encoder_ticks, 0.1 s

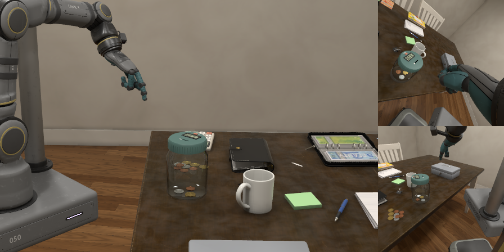R joints -96 2 7 102 -36 87 109, 86 357 283, 0 0 -100, 100 0 0, 0, tips 28 68 78, 24 93 102, 4 33 58. Torso joints 490. Camera 1306 -638 752, -67 67 -33, 70 71 1
954,2068,2128,3206,1636,3038,3283,0,28,68,78,24,93,102,4,33,58,490

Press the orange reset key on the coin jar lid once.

956,2070,2126,3206,1633,3029,3271,0,28,66,79,24,93,101,5,34,54,490
